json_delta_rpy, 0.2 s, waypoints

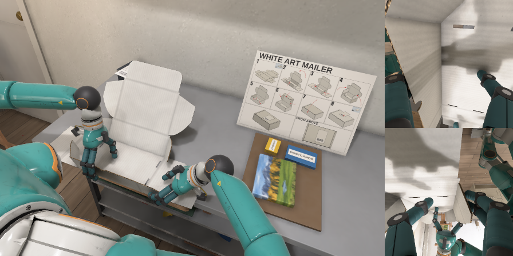R 370 -168 837, 0 71 -71, -100 -1 -1, 60, tips 0 -39 145, 12 38 147, -12 38 146. L 373 43 829, -18 -14 -97, 98 0 -18, 99, tips 0 64 145, 12 -52 147, -12 -53 148. Base. Camera -47 -401 1503, 71 24 -67, 37 -93 5

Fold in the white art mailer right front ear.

{"right": {"position": {"x": 42.7, "y": 27.8, "z": 0.0}, "rotation": {"roll": -1.7, "pitch": 0.6, "yaw": -1.9}, "thumb": {"thumb_x": 0.0, "thumb_y": 0.4, "thumb_z": 0.1}, "index": {"index_x": 0.0, "index_y": 0.2, "index_z": 0.1}, "middle": {"middle_x": 0.0, "middle_y": 0.1, "middle_z": 0.0}}, "left": {"position": {"x": -5.4, "y": 1.7, "z": -9.0}, "rotation": {"roll": -0.2, "pitch": 2.5, "yaw": 0.3}, "grip": 0.80, "thumb": {"thumb_x": 0.0, "thumb_y": -4.1, "thumb_z": 0.5}, "index": {"index_x": 0.0, "index_y": -8.5, "index_z": -0.5}, "middle": {"middle_x": 0.0, "middle_y": -6.5, "middle_z": -1.1}}, "base": {"forward": -0.2, "left": -0.8, "turn_left": 0.0}}
